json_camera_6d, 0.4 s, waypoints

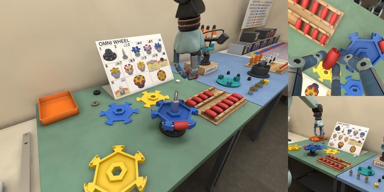R 157 -75 481, 19 78 59, -79 48 -38, 21, tips 0 -30 148, 10 6 147, -11 6 147. Base. Camera 376, -2 -86 -51
{"arm": {"position": [0.157, -0.075, 0.481], "rotation": [0.576, 0.395, -0.716, -0.794, 0.478, -0.375], "gripper": 0.021, "thumb": [0.000, -0.030, 0.148], "index": [0.010, 0.006, 0.147], "middle": [-0.011, 0.006, 0.147]}, "base": [0.000, 0.000, 0.000]}

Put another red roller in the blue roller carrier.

{"arm": {"position": [0.050, -0.014, 0.408], "rotation": [0.567, 0.392, -0.724, -0.744, 0.620, -0.248], "gripper": 0.006, "thumb": [0.000, -0.024, 0.146], "index": [0.008, 0.003, 0.145], "middle": [-0.009, 0.003, 0.146]}, "base": [0.000, 0.000, 0.000]}
